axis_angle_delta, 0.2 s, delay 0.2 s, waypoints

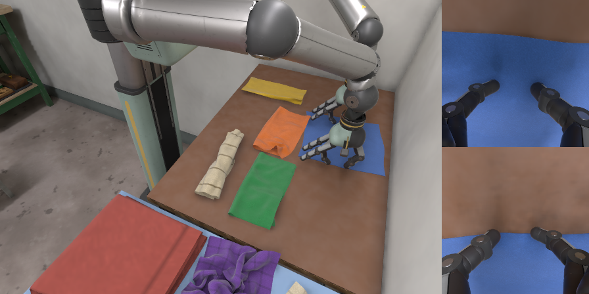R 631 -29 829, 5 0 -100, -99 -12 -5, 36, tips 0 -28 145, 23 102 129, 0 26 146, -23 103 129. L 614 185 829, 6 1 -100, 99 12 6, 37, tips 0 28 145, 23 -103 129, 0 -27 147, -23 -103 129. Base. Camera 565 -669 1429, -33 63 -70, 89 45 -2

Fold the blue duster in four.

right position: 1.3 3.6 -0.4; rotation: -0.22 0.93 0.31 1.7; gripper: 3.6; thumb: 0.0 0.0 0.0; index: 0.0 0.0 0.0; middle: 0.0 0.0 0.0; ring: 0.0 0.0 0.0
left position: -0.5 4.5 -0.2; rotation: 0.01 0.85 0.52 1.2; gripper: 3.7; thumb: 0.0 0.0 0.0; index: 0.0 0.0 0.0; middle: 0.0 -0.1 0.1; ring: 0.0 0.0 0.0
base: 0.0 0.0 0.0
